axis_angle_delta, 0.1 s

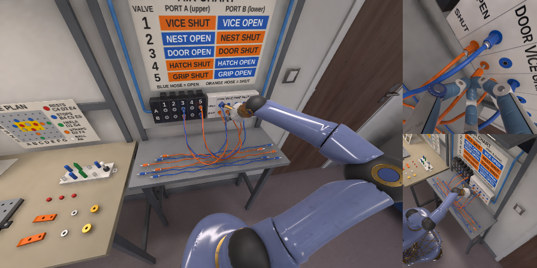R 600 -130 211, 75 1 -66, 35 -85 38, 1, tips 0 -7 147, 8 5 147, -7 7 148. Base. Head -10 41. Camera 23 136 617, 74 -13 -66, -18 -98 0

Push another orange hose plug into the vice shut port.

position: 0.3 -0.2 -0.1; gripper: 0.0; thumb: 0.0 1.1 -0.6; index: -0.1 -0.1 0.0; middle: 1.5 -1.2 -1.1
base: 0.0 0.0 0.0
